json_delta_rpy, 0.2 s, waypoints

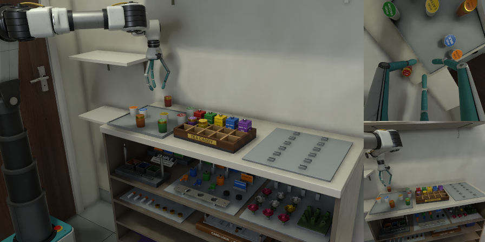R 628 -305 133, 0 0 -100, -42 91 0, 50, tips 0 -31 200, 27 16 199, -27 16 200. Base. Camera -730 -1385 604, 77 53 -36, 55 -83 -4

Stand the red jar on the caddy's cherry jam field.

{"arm": {"position": {"x": 12.3, "y": 1.0, "z": -4.4}, "rotation": {"roll": -0.1, "pitch": -0.2, "yaw": -0.4}, "thumb": {"thumb_x": 0.0, "thumb_y": -0.1, "thumb_z": 0.0}, "index": {"index_x": 0.2, "index_y": 0.0, "index_z": 0.0}, "middle": {"middle_x": -0.2, "middle_y": 0.0, "middle_z": 0.0}}, "base": {"forward": 0.3, "left": -0.7, "turn_left": 0.0}}
